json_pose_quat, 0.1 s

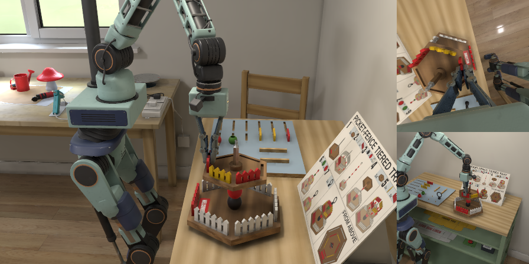R 380 -365 193, 0 -6 -100, -100 6 -1, 6. Base. Camera 446 -1336 701, -9 91 -41, 100 9 -2
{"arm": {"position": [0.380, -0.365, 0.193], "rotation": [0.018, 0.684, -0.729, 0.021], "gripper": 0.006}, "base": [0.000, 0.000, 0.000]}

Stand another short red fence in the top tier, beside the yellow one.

{"arm": {"position": [0.380, -0.367, 0.189], "rotation": [0.003, 0.687, -0.726, 0.007], "gripper": 0.000}, "base": [0.000, 0.000, -0.001]}
